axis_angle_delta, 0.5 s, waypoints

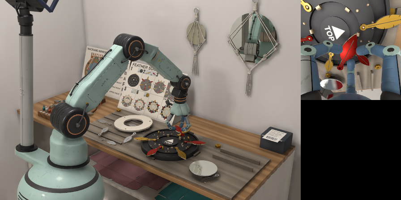R 526 -127 98, 0 0 -100, 75 -66 0, 31, tips 0 -27 133, 19 10 132, -18 11 132. Base. Camera -856 -1093 950, 71 59 -38, 63 -77 -2

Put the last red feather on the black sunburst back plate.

position: 3.1 13.2 -1.6; rotation: 0.25 -0.05 0.97 4.3; gripper: 1.6; thumb: 0.0 0.7 -0.4; index: -0.3 -0.6 -0.4; middle: 0.3 -0.5 -0.2
